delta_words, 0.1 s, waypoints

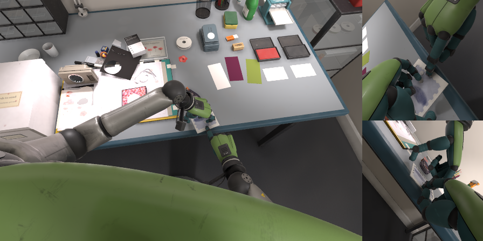R 140 702 219, 10 87 49, -39 -42 82, 0, tips 32 78 94, 28 109 122, 6 40 64, -10 38 59, -22 37 55. L 68 677 292, -7 100 1, -100 -7 -4, 41, tips 15 -8 117, 15 -86 118, 6 -44 74, -10 -41 66, -21 -39 59. Camera 681, 0 92 40, 100 0 0

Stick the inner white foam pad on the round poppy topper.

R right 2 down 8 near 2 tipnear 2 tipright 1t500500500i500484504m500500500r500500500l501500501 L right 1 down 1 away 1 tipaway 0 open 1t500500500i500498501m500501501r500501499l501500500
